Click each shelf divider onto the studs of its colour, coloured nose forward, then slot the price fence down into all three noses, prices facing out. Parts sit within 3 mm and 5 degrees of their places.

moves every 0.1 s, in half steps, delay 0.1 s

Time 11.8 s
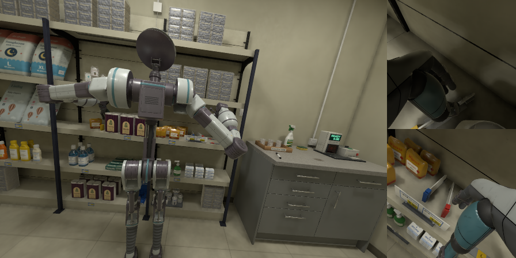C511 R542558587487599492475505597119t521486652i530630654m506630655e577563473 L274573625542587524584472453029t521467653i530418655m506417655e265513484

Le507530497
L500502500e506528499
hold
L500498500
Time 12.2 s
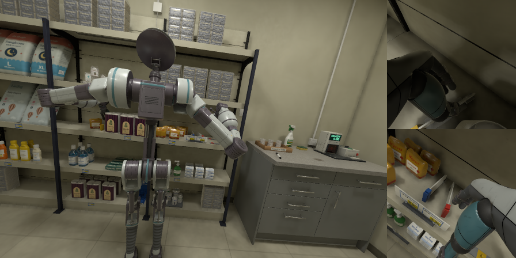C511 R542558587487599492475505597119t521486652i530630654m506630655e577563473 L274574625542588524584472453029t521467653i530418655m506417655e266519484

hold
hold
hold
L506512501489496496500
L511526504477494492500
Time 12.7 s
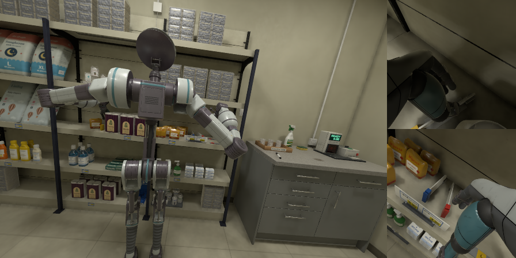C511 R542558587487599492475505597119t521486652i530630654m506630655e577563473 L274573625542588524584472453029t521467653i530418655m506417655e266519484

L515540507471492490500
L513544507471492490500t500498500i500502500m500502500
L510544502479494494500t500495500i500506500m500505500
L506536501488498498500m500505500
